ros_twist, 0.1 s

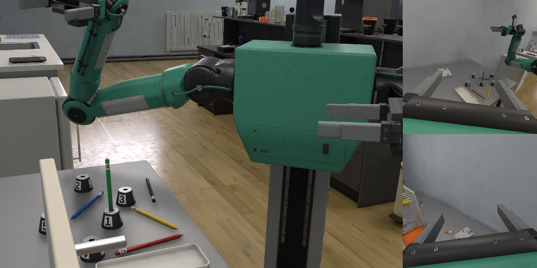R 400 -495 1305, 99 -14 -7, -13 -98 16, 110. L 583 83 1178, -4 -100 -7, -100 4 -4, 110. Camera 1204 91 1343, -91 -29 -30, -31 95 1

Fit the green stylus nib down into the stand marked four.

right_twist: {linear: {x: -0.002, y: 0.004, z: -0.003}, angular: {x: 0.00, y: 0.01, z: 0.00}}
right_gripper: {position: 0.096}
left_twist: {linear: {x: 0.001, y: -0.005, z: 0.000}, angular: {x: 0.00, y: 0.00, z: 0.00}}
left_gripper: {position: 0.110}
